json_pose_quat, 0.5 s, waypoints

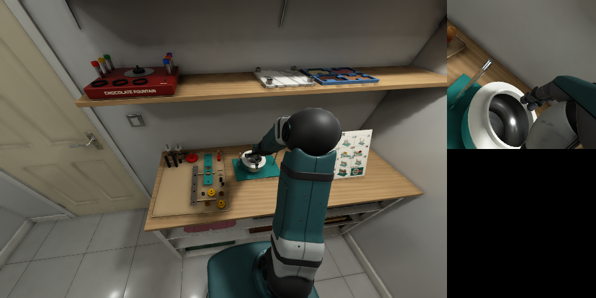R 585 -102 150, 0 -4 -100, 99 -16 1, 96, tips 15 -12 123, 24 106 124, 6 106 126. Base. Head -7 44. Camera 22 162 800, 72 -9 -69, -13 -99 0
{"arm": {"position": [0.585, -0.102, 0.150], "rotation": [0.018, 0.761, 0.649, -0.013], "gripper": 0.096, "thumb": [0.015, -0.012, 0.123], "index": [0.024, 0.106, 0.124], "middle": [0.006, 0.106, 0.126]}, "base": [0.000, 0.000, 0.000], "head": [-0.130, 0.765]}

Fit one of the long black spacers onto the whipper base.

{"arm": {"position": [0.591, -0.076, 0.198], "rotation": [0.019, 0.761, 0.649, -0.013], "gripper": 0.069, "thumb": [0.015, 0.008, 0.125], "index": [0.024, 0.093, 0.125], "middle": [0.006, 0.087, 0.125]}, "base": [0.000, 0.000, 0.001]}
